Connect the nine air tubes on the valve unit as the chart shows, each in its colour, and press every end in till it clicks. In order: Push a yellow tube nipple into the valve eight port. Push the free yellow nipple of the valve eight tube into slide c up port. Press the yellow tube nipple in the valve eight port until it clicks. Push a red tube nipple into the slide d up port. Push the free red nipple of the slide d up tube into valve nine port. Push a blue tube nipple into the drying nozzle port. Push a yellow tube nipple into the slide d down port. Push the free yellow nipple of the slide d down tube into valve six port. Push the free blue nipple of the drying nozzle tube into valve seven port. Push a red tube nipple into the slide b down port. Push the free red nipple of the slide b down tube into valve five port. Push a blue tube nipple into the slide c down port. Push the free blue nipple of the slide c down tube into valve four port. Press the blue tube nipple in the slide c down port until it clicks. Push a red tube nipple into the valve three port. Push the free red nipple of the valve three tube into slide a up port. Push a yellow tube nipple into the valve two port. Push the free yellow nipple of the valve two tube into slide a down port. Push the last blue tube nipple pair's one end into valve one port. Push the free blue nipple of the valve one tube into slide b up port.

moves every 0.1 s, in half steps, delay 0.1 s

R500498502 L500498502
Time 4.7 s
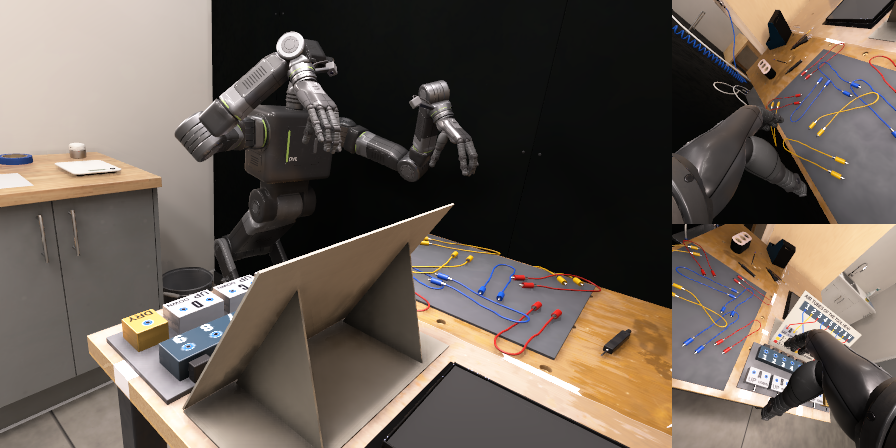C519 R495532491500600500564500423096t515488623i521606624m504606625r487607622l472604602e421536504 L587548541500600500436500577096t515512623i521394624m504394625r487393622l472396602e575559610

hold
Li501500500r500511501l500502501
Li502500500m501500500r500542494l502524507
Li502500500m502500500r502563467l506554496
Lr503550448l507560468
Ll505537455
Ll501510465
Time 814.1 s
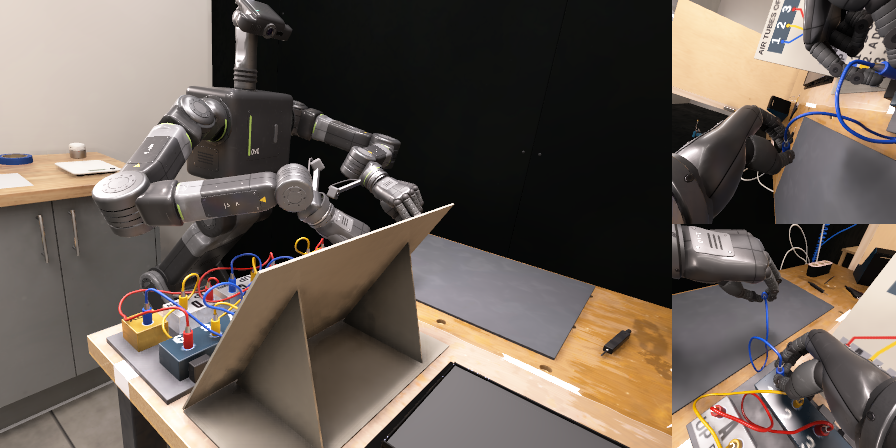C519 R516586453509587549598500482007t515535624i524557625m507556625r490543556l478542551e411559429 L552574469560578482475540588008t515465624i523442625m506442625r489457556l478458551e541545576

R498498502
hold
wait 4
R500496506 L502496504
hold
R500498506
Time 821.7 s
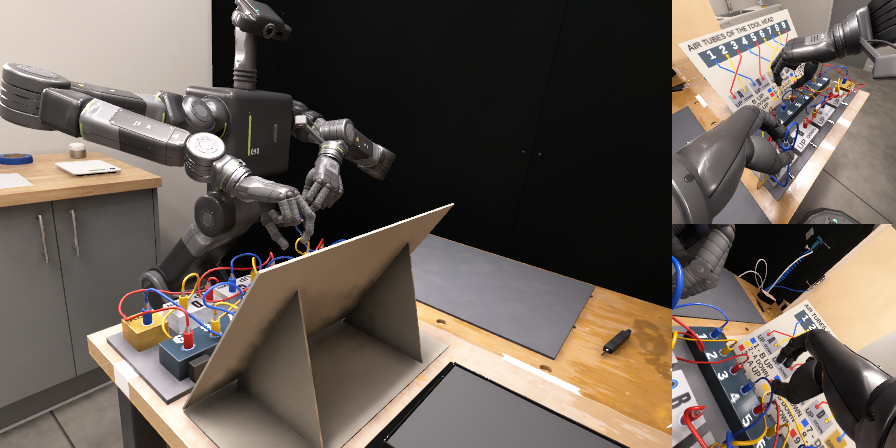C519 R487569427541588476590456492026t515526624i524567625m507567625r490541566l478539559e371516436 L486569471453587484467499594008t515465624i523443625m507442625r489457556l478458551e537553571

R470498480468504492500 L471554426t500487496i499503499e469492444
R474498484472502494500 L495566446m499509496e488480468
R478498486478502496500 L516566468t500488496e500476486
R484498490482502496500 L530554488e508480500
R488500492484502496500 L532540500t501487495i500504498m500508497e508492508
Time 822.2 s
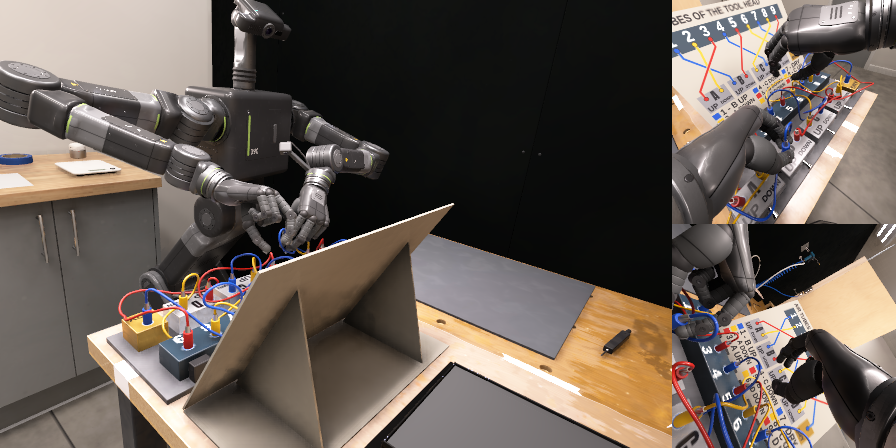C519 R479569421544577455587450501026t515526624i524567625m507567625r490541566l478539559e364515441 L481584456453587484467499594007t515464624i523443625m506442625r489457556l478458551e531551559

R492500496 L522522502t501489497i500503499m500507498
Lt500491497i500502499m500506498
hold
R502498502
hold
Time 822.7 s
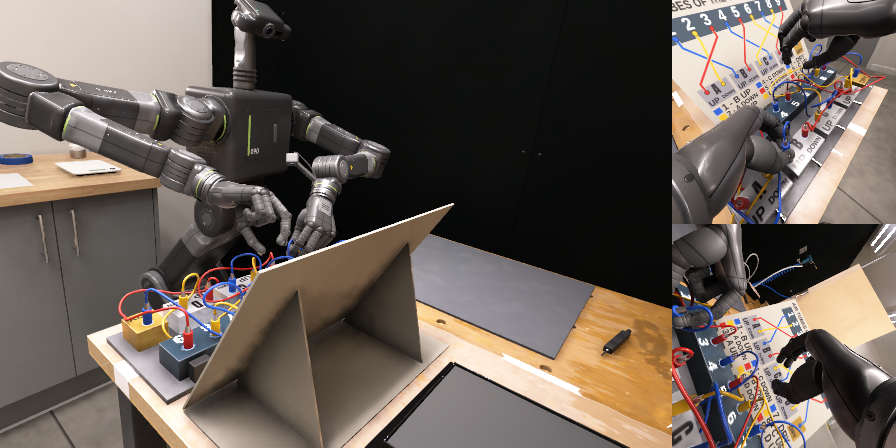C519 R478569420545574451586449503026t515526624i524567625m507567625r490541566l478539559e362516442 L485588456453587484466500594007t516464624i523442625m506442626r489457556l478458551e532550560

hold
R502498502
R504498502 L502498502
hold
hold
L502498502
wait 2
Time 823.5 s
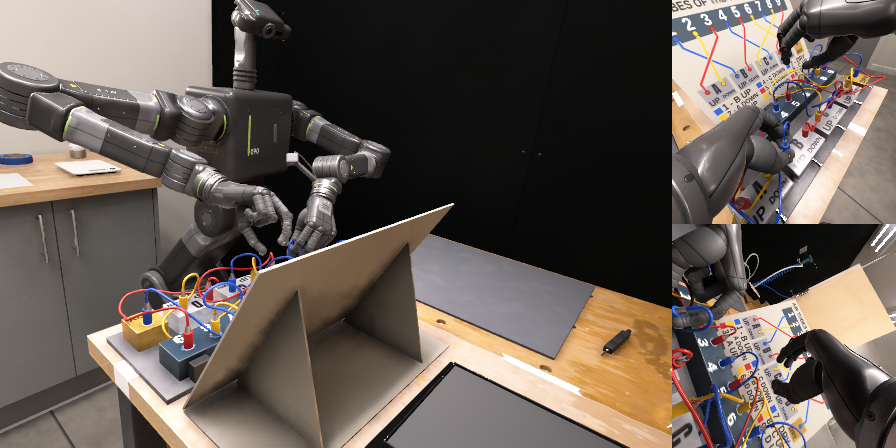C519 R478569420545574451586449503026t515526624i524567625m507567625r490541566l478539559e363516442 L485588456453587484466500594007t516464624i523442624m506442626r489457556l478458551e532550560

L500500502492492498500
L498504504484486496500
L496506504480484496500
L496504504478484496500
L496502502478482496500
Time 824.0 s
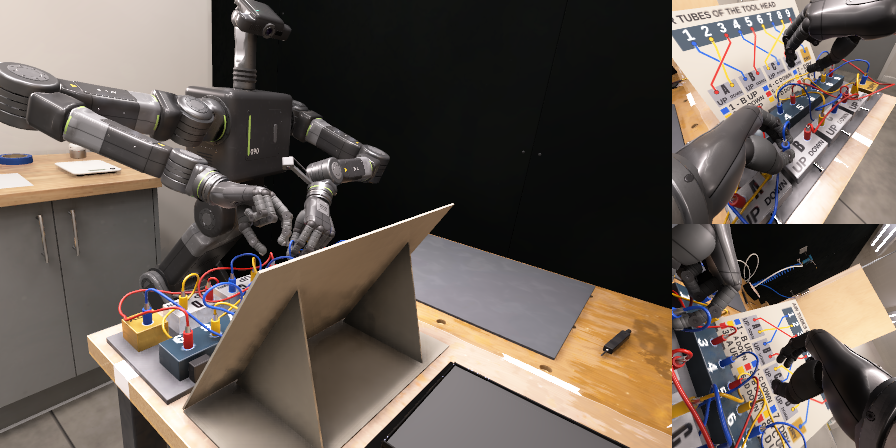C519 R478569420545574451586449503026t515526624i524567625m507567625r490541566l478539559e363516442 L485589456457586471458510590007t516464624i523442624m506442626r489457556l478458551e532554563

L496502504480484496500
L498502502488490498500
Lt500489497i499504499m500507497
Lt500490497
L500500502t500491497i500503499m500506497
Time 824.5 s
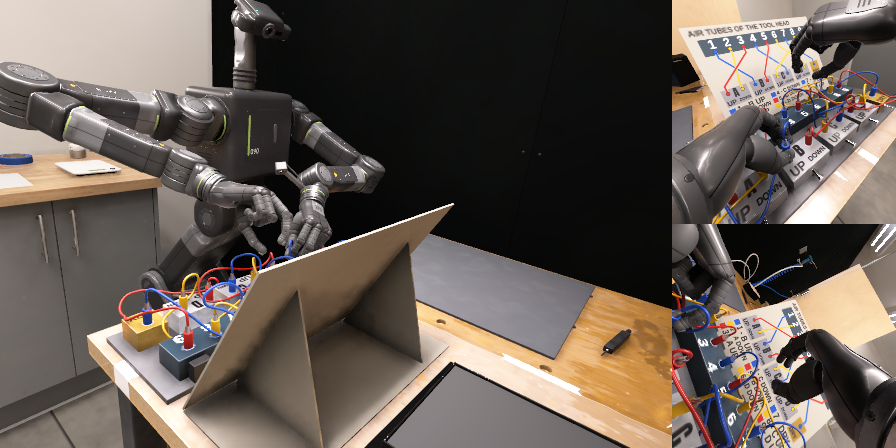C519 R478569420545574451586449503026t515526624i524567625m507567625r490541566l478539559e363516442 L484589456462582458451521584007t516464624i523442625m506442626r489457555l478458551e530563566

hold
L500498502498504500500
L502498502498512498500
L502500500500518496500
L502500500500522496500
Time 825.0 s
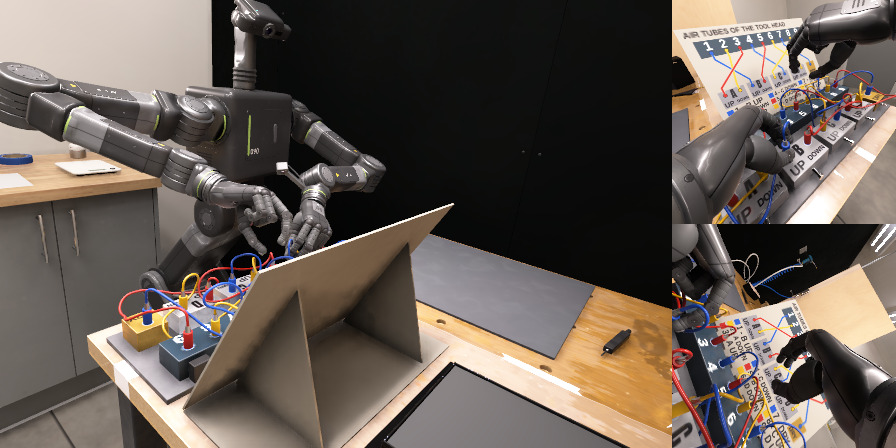C519 R478569420545574451586449503026t515526624i524567625m507567625r490541566l478539559e363516442 L484589456461583459455522587007t517464624i524442625m506442626r489457555l478458551e530562566

L502502500500518498500
L502504502
L500508502
L500510502
L502508502e500500498
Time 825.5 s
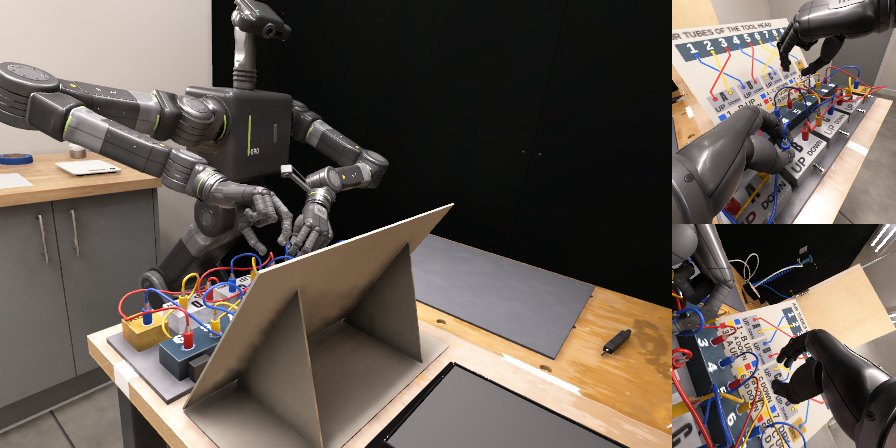C519 R478569420545574451586449503026t515526624i524567625m507567625r490541566l478539559e363516442 L484591456459583463464522591006t517464624i524442625m506442625r489457556l478458551e532559566

Le500498498
Lt499489497i499504499m500507497
L500502502t499488496i499505499m500508497
hold
Lt499485495i498507498m499510496
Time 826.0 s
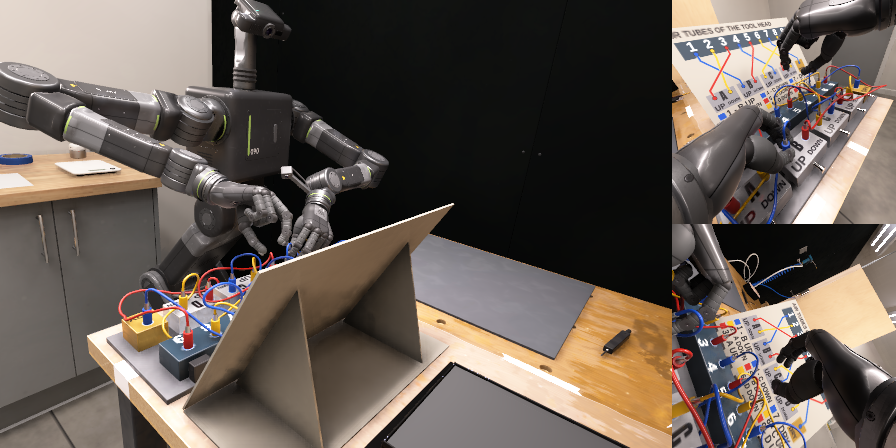C519 R478569420545574451586449503026t515526624i524567625m507567625r490541566l478539559e363516442 L484592456459583463464522591006t517463624i524442625m506442626r489457556l478458551e532559566

L500506502t500478491i498510496m499513494
L500510502t501477491m499514494
L502512500506500504500i498511496
L504514498510500506500t500478490
L504514500504500512500
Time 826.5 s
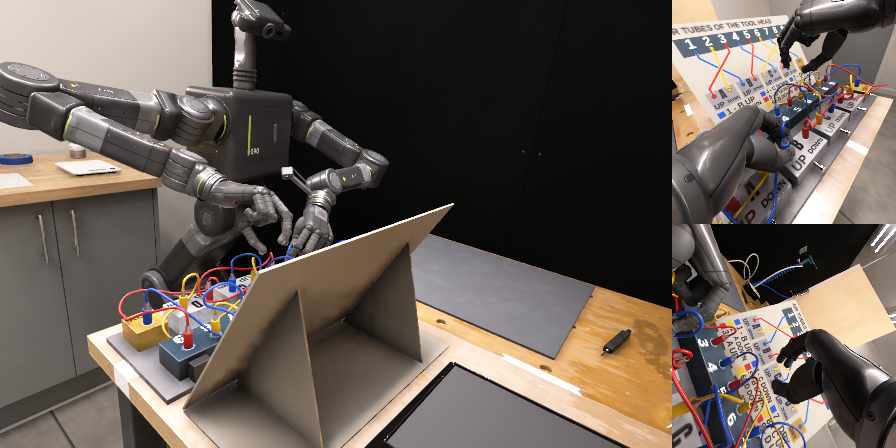C519 R478569420545574451586449503026t515526624i524567625m507567625r490541566l478539559e363516442 L485592456458583465464520591004t519461624i524443625m506442625r489457556l478458551e532558566

L506516504496500516500
L504518510486500510500
L498518512482498498500
L492518510486498486500
L490516506494498478500
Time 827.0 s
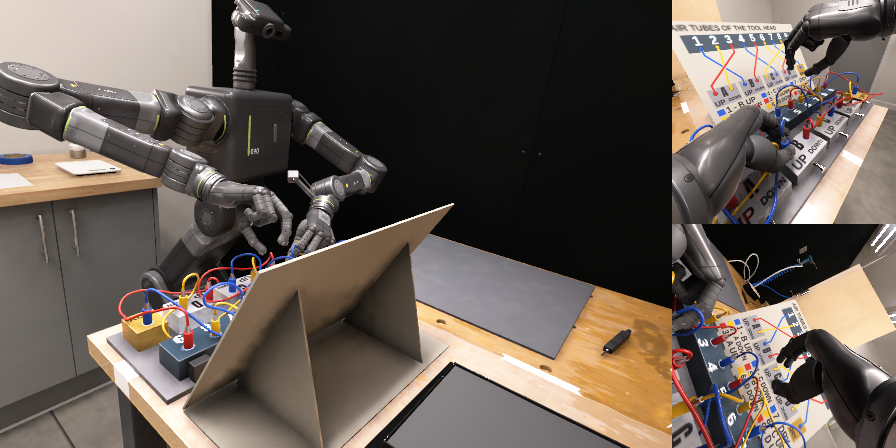C519 R478569420545574451586449503026t515526624i524567625m507567625r490541566l478539559e363516442 L485593456454578457463527589002t520460623i524443625m506442626r489457556l478458551e532563570

L488514500508498478500
L488514496518498482500e496470462
L492512492524500494500
L498510492524500506500
L502512494518500518500
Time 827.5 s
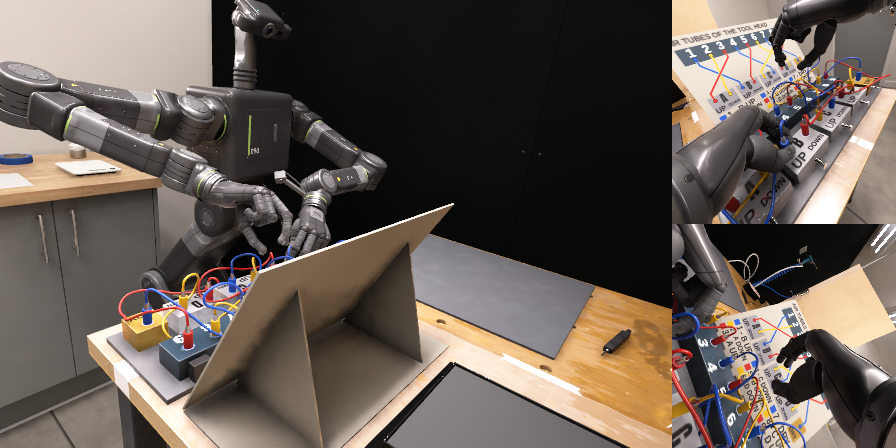C519 R478569420545574451586449503026t515526624i524567625m507567625r490541566l478539559e363516442 L484594456465587465466524591002t520460623i524443625m506442625r489457556l478458551e531560566

L506512498510500522500
L506514504498500520500
L504514508488498512500
L500516508488498500500
L496514506494500490500
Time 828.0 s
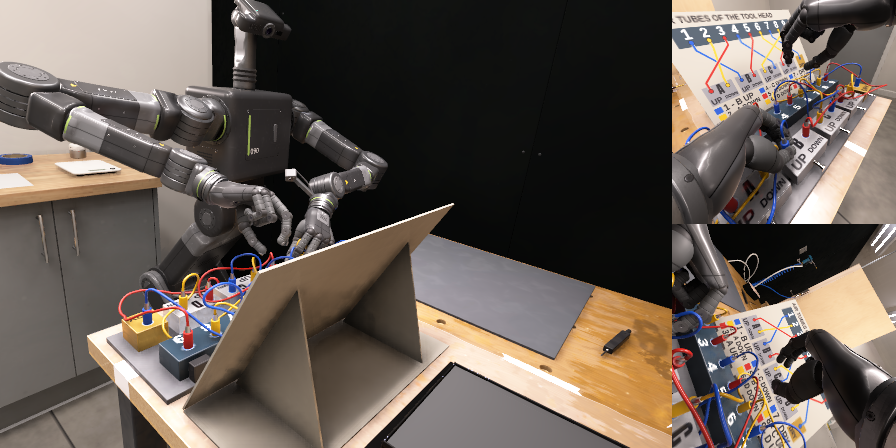C519 R478569420545574451586449503026t515526624i524567625m507567625r490541566l478539559e363516442 L485594456455582464463520591002t521461623i523445624m506443624r489457556l478458551e532560566

L496514504
hold
hold
L498512502t497482492i499506497m500511495r500500501l500501501
L498508502t496494497i500499499m500503498r501501504l501502502
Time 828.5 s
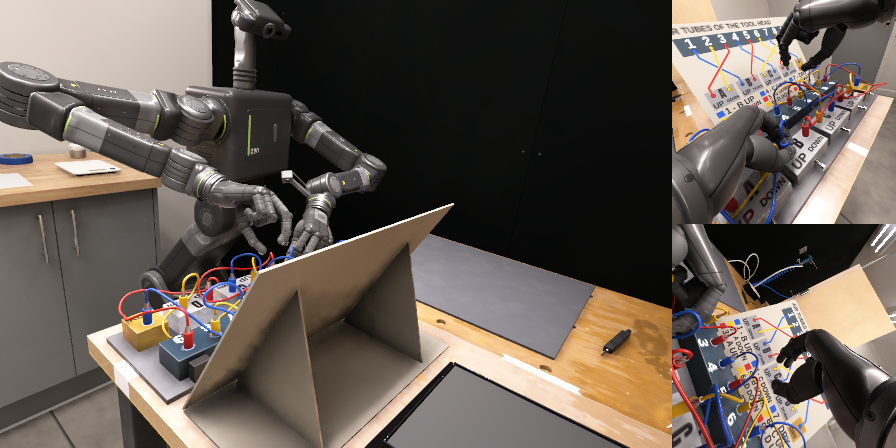C519 R478569420545574451586449503026t515526624i524567625m507567625r490541566l478539559e363516442 L484594456459583462465523591001t521460623i523446624m506443625r489457556l478458551e531562567

L498506504t494508501i501491501m500493500r501502508l500501504
L498502502t494513502i501488502m500490501r500501506l501501505
L500500502t494514502i501488501m500490502l500501504
R502496502 L500498502t497510501i499494500m500491502r500500502l500501503
R498486502 L502494504t497509501i499499500m500496501r500500502l500500504
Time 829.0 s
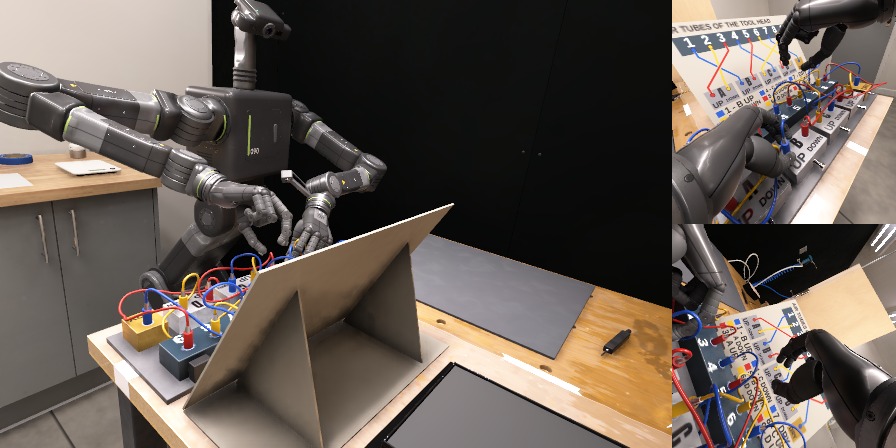C519 R478569420545574451586449503026t515526624i524567625m507567625r490541566l478539559e363516442 L484594456458583463464522591022t516470624i525433625m506433625r490459563l478460557e531562567

R494474502 L504488506t497508501m500501500l501500504
R490464504 L508476508m500502500r500501501l501500504
R488460504 L510464510t499500500r500501501
R488454504 L512458512t501497500l500501500
R486452504 L512458512t501496500l500500499e516470504
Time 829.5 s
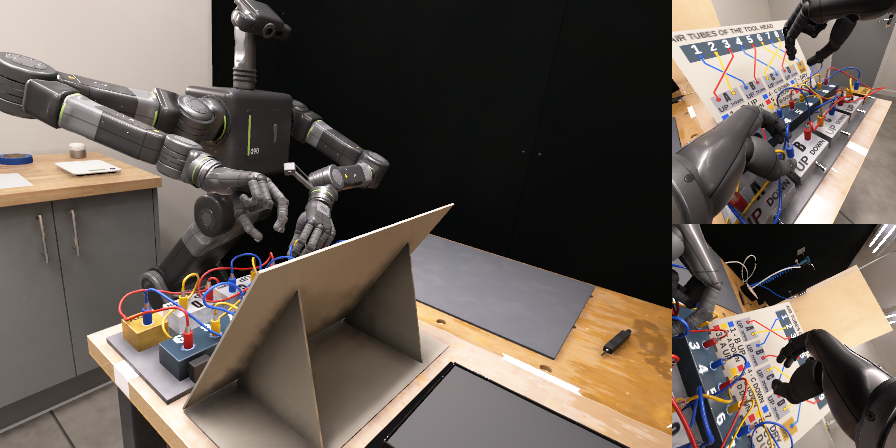C519 R476562420545574451586449503026t515526624i524567625m507567625r490541566l478539559e360512445 L486588457458583463464522591030t513477625i524433625m506432625r490460566l479461562e533559568

R486450504 L512462512t501497500l500500498e516470504
R486452502 L512460512e514472506
R488456502 L512460512e512474506
R490460502 L512456512e512472506
R490466502 L510444512e512462502
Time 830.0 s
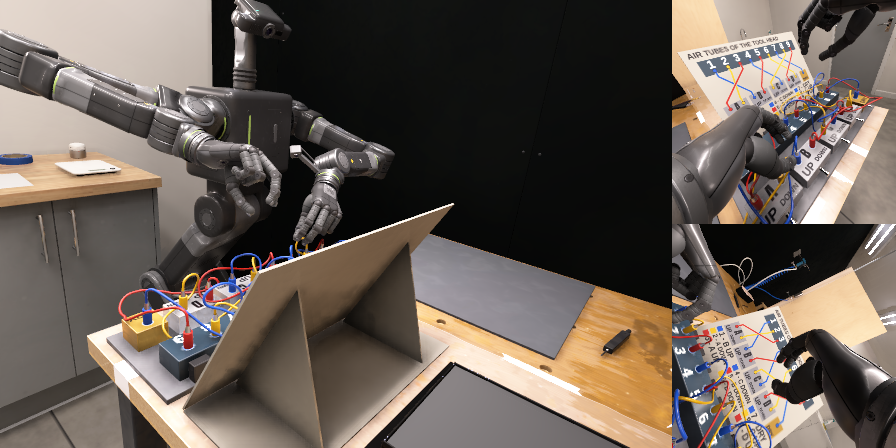C519 R472551421545574451586450503026t515526624i524567625m507567625r490541566l478539559e356502452 L489579460458583463464522591026t514474625i524433625m506432625r490460566l479461560e537552570

R492470502 L510426510500498500500
R494472504 L520416518504494498500
R494476504 L532418530508488498500
R494476504 L547424543512482498500
R496480502 L557438551514478496500e520436532
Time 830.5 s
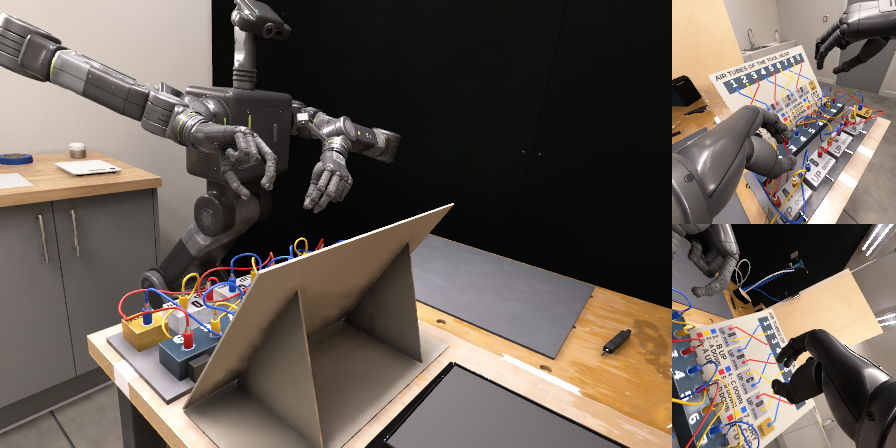C519 R470544421545574451586449503026t515526624i524567625m507567625r490541566l478539559e355496457 L494560465461585464459520589026t514474625i524433625m506432625r490460566l479461560e541540572

L563446555516476496500e518436536
L561452553516476496500
R502498502 L553462545514478496500
L544468539512482496500
L538474534512486498500
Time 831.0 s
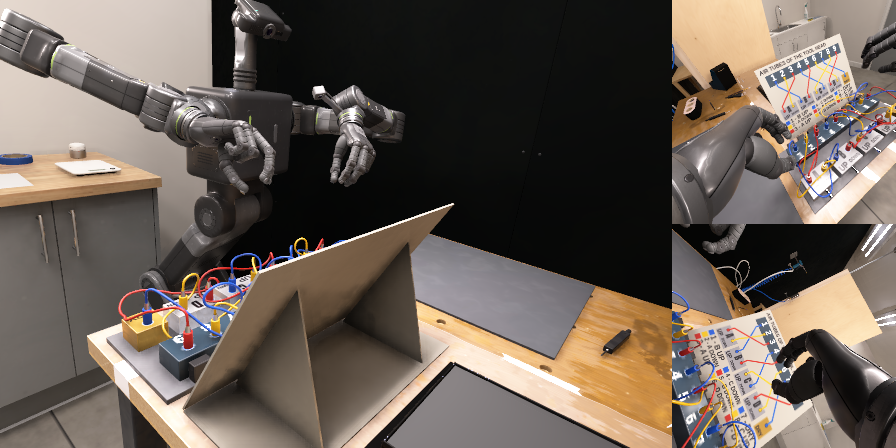C519 R469542421545574451586449503026t515526624i524567625m507567625r490541566l478539559e354494459 L509548477472590468442511581026t514474625i524433625m506432625r490460566l479461560e545527581

L530478526508488498500
L518488516
L506496506502498500500
hold
hold
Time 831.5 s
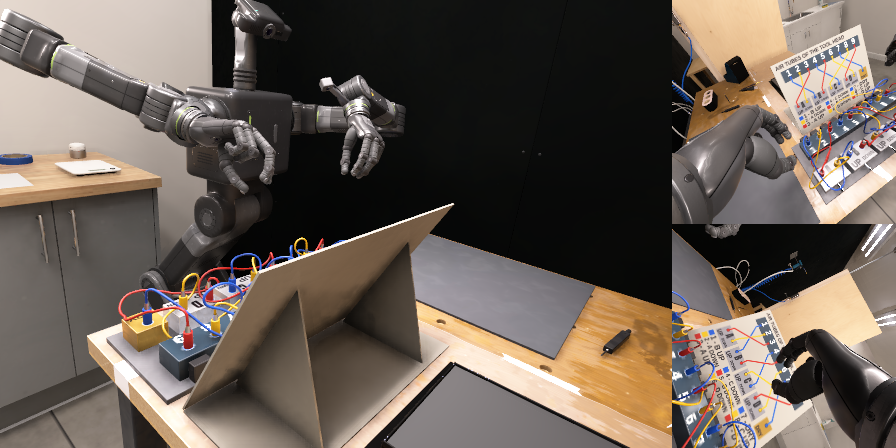C519 R469542421545574451586449503026t515526624i524567625m507567625r490541566l478539559e354494459 L514545482475592471437507577026t514474625i524433625m506432625r490460566l479461560e546522584

hold
hold
hold
hold
hold
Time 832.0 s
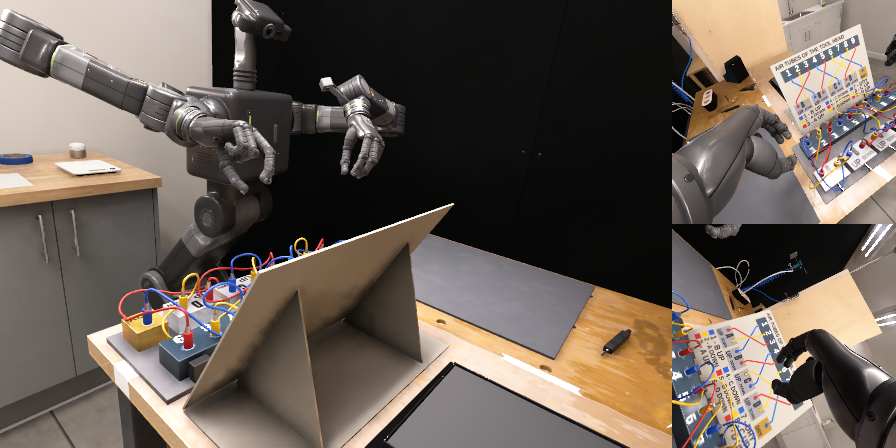C519 R469542421545574451586449503026t515526624i524567625m507567625r490541566l478539559e354494459 L514545482475592471437507577026t514474625i524433625m506432625r490460566l479461560e546522584

hold
hold
